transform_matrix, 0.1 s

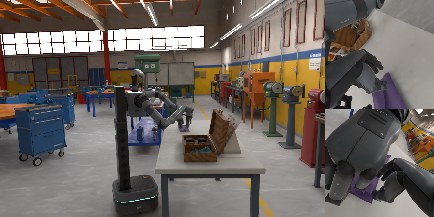R 586 -104 850, 1 2 -100, 34 94 2, 41, tips 17 18 123, 26 75 125, 6 75 125, -13 40 67. L 501 -102 853, 17 -6 -98, 26 97 -2, 34, tips 17 -22 123, 26 -72 125, 6 -72 124, -13 -40 67. Base. Camera -395 -2453 1429, 28 95 -15, 96 -29 -3
right matrix: -0.939 0.344 0.014 0.586 0.344 0.939 0.018 -0.104 -0.007 0.022 -1.000 0.850; gripper: 0.041; thumb: 0.017 0.018 0.123; index: 0.026 0.075 0.125; middle: 0.006 0.075 0.125; ring: -0.013 0.040 0.067
left matrix: -0.951 0.261 0.166 0.501 0.253 0.965 -0.065 -0.102 -0.177 -0.020 -0.984 0.853; gripper: 0.034; thumb: 0.017 -0.022 0.123; index: 0.026 -0.072 0.125; middle: 0.006 -0.072 0.124; ring: -0.013 -0.040 0.067
base: 0.000 0.000 0.000

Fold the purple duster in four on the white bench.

right matrix: -0.939 0.344 0.014 0.585 0.344 0.939 0.017 -0.104 -0.007 0.021 -1.000 0.848; index: 0.026 0.076 0.125
left matrix: -0.951 0.261 0.166 0.501 0.253 0.965 -0.065 -0.102 -0.177 -0.020 -0.984 0.850; index: 0.026 -0.073 0.125; middle: 0.006 -0.073 0.124
